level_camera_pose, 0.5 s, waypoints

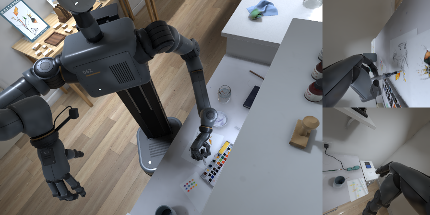R -369 538 154, 0 100 0, 17 0 -98, 96, tips 17 -13 122, 29 106 123, 6 107 125, -18 107 121. L -8 1000 317, 26 66 -70, 87 15 46, 1, tips 17 -33 108, 25 -57 109, 6 -44 69, -13 -41 62. Base. Camera 1796, -19 82 54, 98 22 0
R408634288500600500517500402096t500500500i500500500m500500500r500500500 L498750329526566430587515546001t500500500i500500500m500500500r500500500 B500500500

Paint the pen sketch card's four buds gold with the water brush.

R408635289 L497750329526566430587515547000t501498499i500502499m500500501
